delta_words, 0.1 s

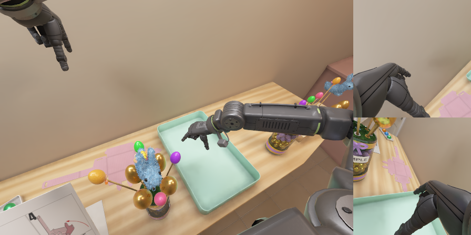R 70 506 352, -2 100 -2, -93 -1 37, 61, tips 13 -11 103, 13 89 104, 5 37 63, -9 33 56, -18 32 50. L -253 161 353, 0 100 0, 36 0 -93, 60, tips 13 11 103, 13 -88 104, 5 -37 63, -8 -34 56, -18 -33 50. Base. Head -21 46. Camera 670, 0 72 70, 100 0 0

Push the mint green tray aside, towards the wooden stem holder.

R left 11 down 8 near 4 tipaway 1 ccw 4 tipright 1 close 1t500500500i500500500m500500500r500500500l500500500 L right 0 tipaway 0 close 1t500500500i500499500m500500500r500499500l501500500 B500500500
